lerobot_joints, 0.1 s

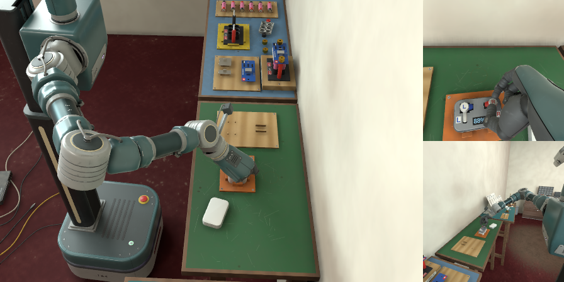R joints 104 59 -123 111 -125 44 -77, 561 -184 55, 4 42 -91, 91 -39 -14, 4, tips 18 33 107, 19 59 108, 7 44 64, -10 42 58, -22 42 52. Torso joints 669. Base. Camera 580 -992 1049, -9 67 -74, 99 13 0
{"j1.pos": 104.0, "j2.pos": 59.3, "j3.pos": -123.4, "j4.pos": 111.4, "j5.pos": -124.6, "j6.pos": 44.0, "j7.pos": -77.4, "grip.pos": 4, "thumb_x.pos": 18.1, "thumb_y.pos": 32.6, "thumb_z.pos": 106.7, "index_x.pos": 18.6, "index_y.pos": 58.6, "index_z.pos": 108.1, "middle_x.pos": 6.7, "middle_y.pos": 44.4, "middle_z.pos": 64.5, "ring_x.pos": -9.8, "ring_y.pos": 42.0, "ring_z.pos": 57.5, "little_x.pos": -21.9, "little_y.pos": 41.7, "little_z.pos": 51.8, "t1.pos": 669.4, "forward.pos": 0.0, "left.pos": 0.0, "turn_left.pos": 0.0}

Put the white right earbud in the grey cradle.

{"j1.pos": 103.3, "j2.pos": 59.0, "j3.pos": -123.3, "j4.pos": 111.2, "j5.pos": -125.5, "j6.pos": 43.8, "j7.pos": -76.8, "grip.pos": 0, "thumb_x.pos": 18.4, "thumb_y.pos": 36.1, "thumb_z.pos": 104.7, "index_x.pos": 19.3, "index_y.pos": 54.4, "index_z.pos": 106.0, "middle_x.pos": 6.7, "middle_y.pos": 44.5, "middle_z.pos": 64.5, "ring_x.pos": -9.9, "ring_y.pos": 41.4, "ring_z.pos": 57.8, "little_x.pos": -21.7, "little_y.pos": 41.7, "little_z.pos": 51.6, "t1.pos": 669.5, "forward.pos": 0.0, "left.pos": 0.0, "turn_left.pos": 0.0}
